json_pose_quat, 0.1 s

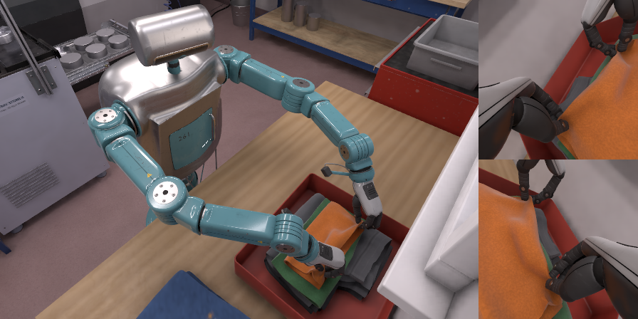R 745 -98 98, 6 4 -100, 84 54 7, 0, tips 19 41 123, 21 57 125, 4 55 125. L 756 82 119, 6 -2 -100, -91 41 -7, 0, tips 15 -42 123, 17 -57 125, 4 -55 124. Base. Camera 780 -483 867, -44 51 -74, 76 65 0
{"right": {"position": [0.745, -0.098, 0.098], "rotation": [0.017, 0.478, 0.878, 0.030], "gripper": 0.000, "thumb": [0.019, 0.041, 0.123], "index": [0.021, 0.057, 0.125], "middle": [0.004, 0.055, 0.125]}, "left": {"position": [0.756, 0.082, 0.119], "rotation": [0.023, -0.542, 0.840, -0.024], "gripper": 0.000, "thumb": [0.015, -0.042, 0.123], "index": [0.017, -0.057, 0.125], "middle": [0.004, -0.055, 0.124]}, "base": [0.000, 0.000, 0.000]}

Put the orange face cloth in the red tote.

{"right": {"position": [0.748, -0.096, 0.099], "gripper": 0.005, "thumb": [0.015, 0.036, 0.124], "index": [0.021, 0.059, 0.125], "middle": [0.004, 0.060, 0.125]}, "left": {"position": [0.758, 0.080, 0.120], "rotation": [0.022, -0.542, 0.840, -0.025], "gripper": 0.005, "thumb": [0.015, -0.035, 0.124], "index": [0.020, -0.059, 0.125], "middle": [0.004, -0.060, 0.125]}}
